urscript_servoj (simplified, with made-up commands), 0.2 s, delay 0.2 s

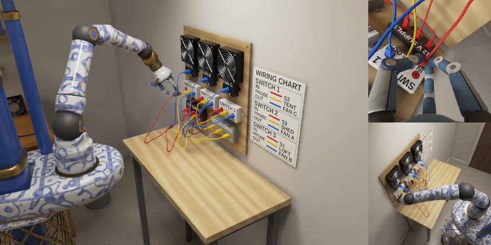R joints -63 32 -24 89 -18 46 -55, 534 328 200, 49 -12 -86, -26 92 -28, 5, tips 0 -21 145, 3 2 146, -6 2 147. Torso joints 507. Base. Camera 179 -1123 771, 23 87 -44, 96 -28 -4
servoj([-1.0940, 0.5583, -0.4201, 1.5499, -0.3213, 0.8020, -0.9535])
rq_move(246)
set_thumb([0.000, -0.021, 0.145])
set_index([0.003, 0.002, 0.146])
set_middle([-0.006, 0.002, 0.147])
set_torso([0.507])
set_base([0.000, 0.000, 0.0000])

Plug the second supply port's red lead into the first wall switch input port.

servoj([-1.0806, 0.6110, -0.4172, 1.4245, -0.3012, 0.8860, -0.9378])
rq_move(215)
set_thumb([0.000, 0.001, 0.134])
set_index([-0.025, -0.014, 0.121])
set_middle([0.025, -0.014, 0.119])
set_base([0.000, 0.000, -0.0003])
